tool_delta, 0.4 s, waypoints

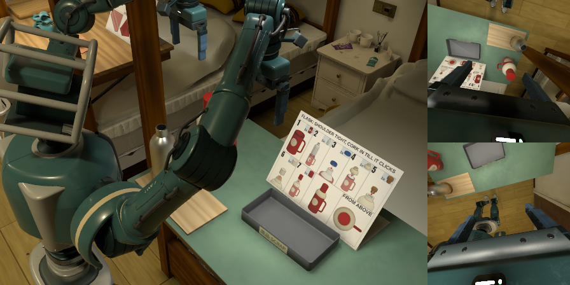R 91 508 750, 0 100 0, 63 0 -78, 110. L -71 539 1085, 0 100 0, -63 0 78, 110. Base. Camera 1156, 0 63 78, 100 0 0

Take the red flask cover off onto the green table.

R500500500 L500500500 B516463504
